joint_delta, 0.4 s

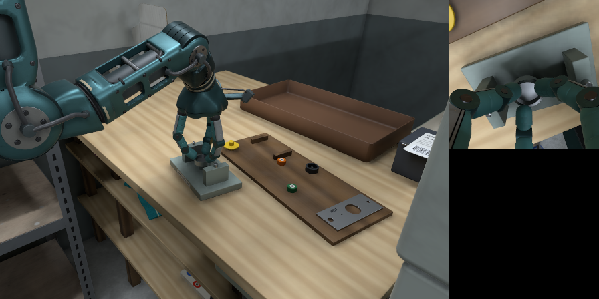R joints -1 -8 116 18 -72 154, 390 37 55, 1 0 -100, -89 -46 -1, 20, tips 0 -12 152, 19 11 152, -18 11 152. Torso joints 826. Base. Camera -3 -459 407, 59 65 -48, 75 -67 2

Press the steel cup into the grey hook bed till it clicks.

R501501467503524490485t500506497i491495497m509495497 T499 B500500500
